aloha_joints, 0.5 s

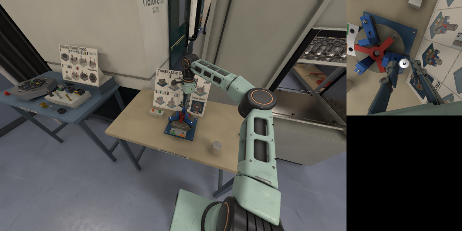R joints 10 76 89 69 104 -94 -63, 586 254 142, 0 0 -100, 84 54 0, 32. Torso joints 372. Base. Head 17 47. Camera -4 159 659, 66 20 -73, 30 -95 0
[0.177, 1.319, 1.558, 1.204, 1.809, -1.648, -1.107, 0.23, 0.372, 0.000, 0.000, 0.000, 0.302, 0.814]

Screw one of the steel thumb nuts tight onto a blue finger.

[0.179, 1.365, 1.614, 1.208, 1.748, -1.682, -2.285, 0.23, 0.373, 0.000, 0.000, 0.000, 0.303, 0.814]
